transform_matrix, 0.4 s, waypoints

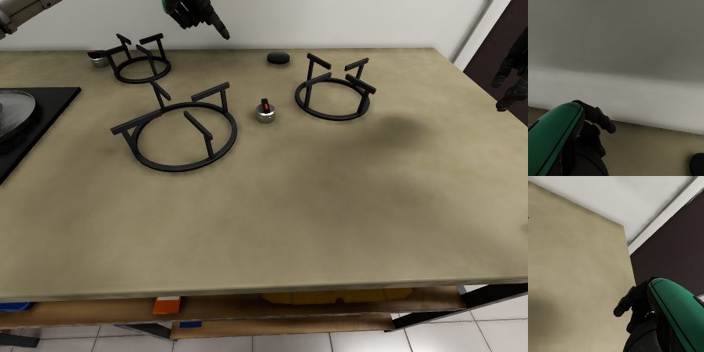R 551 -368 100, 1 1 -100, 89 -46 0, 33, tips 15 14 124, 15 79 125, 6 44 74, -10 40 66, -21 39 59. L 817 88 99, 29 -49 -82, -86 -50 0, 51, tips 16 -2 124, 15 -92 125, 6 -44 74, -10 -41 66, -21 -39 59. Base. Camera 240 -4 284, 63 -2 -77, -2 -100 1
right matrix: 0.458 0.889 0.007 0.551 0.889 -0.458 0.007 -0.368 0.009 0.003 -1.000 0.100; gripper: 0.033; thumb: 0.015 0.014 0.124; index: 0.015 0.079 0.125; middle: 0.006 0.044 0.074; ring: -0.010 0.040 0.066; little: -0.021 0.039 0.059
left matrix: 0.413 -0.864 0.288 0.817 -0.713 -0.503 -0.489 0.088 0.567 -0.003 -0.823 0.099; gripper: 0.051; thumb: 0.016 -0.002 0.124; index: 0.015 -0.092 0.125; middle: 0.006 -0.044 0.074; ring: -0.010 -0.041 0.066; little: -0.021 -0.039 0.059
base: 0.000 0.000 0.000

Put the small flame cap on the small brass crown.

right matrix: 0.458 0.889 0.007 0.551 0.889 -0.458 0.006 -0.367 0.008 0.004 -1.000 0.101; index: 0.015 0.080 0.125
left matrix: 0.413 -0.864 0.288 0.817 -0.712 -0.503 -0.490 0.090 0.568 -0.002 -0.823 0.099; thumb: 0.016 -0.001 0.124; ring: -0.010 -0.041 0.065
base: 0.013 -0.086 0.003
